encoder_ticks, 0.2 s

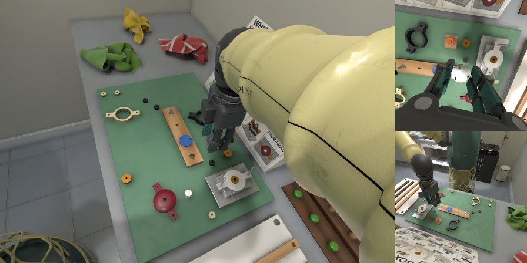R joints 128 36 40 100 119 63 74, 771 -227 954, 1 0 -100, -50 -86 -1, 39. Torso joints 586. Base. Camera 498 -362 1361, 49 35 -80, 70 -71 12
3510,2454,2507,3185,3397,2765,2890,39,586,0,0,2048

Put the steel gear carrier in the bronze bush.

3525,2503,2501,3182,3389,2799,2787,33,586,0,0,2048
